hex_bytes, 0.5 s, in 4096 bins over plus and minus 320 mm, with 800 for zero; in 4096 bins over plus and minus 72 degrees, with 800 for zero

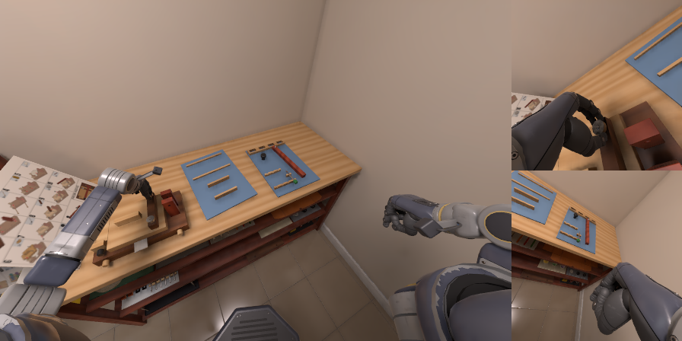R 365 440 223, 0 100 -1, -9 1 100, 0, tips 21 44 80, 17 48 124, 6 44 75, -10 40 66, -22 38 59. L -450 584 428, 1 100 0, 55 0 -83, 19, tips 16 -29 124, 24 -63 125, 6 -63 125, -9 -41 58, -21 -41 52. Base. Camera 702, 0 72 70, 100 0 0

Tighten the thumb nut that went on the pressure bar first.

8037FE7FE800800800FFF8008008008008008008008008008008008008008008007F77FB7FB803801ADBFAB8017DF7EB7F981C7F67FE8117FC7FA7FB7FC7FE7F97F9800800800
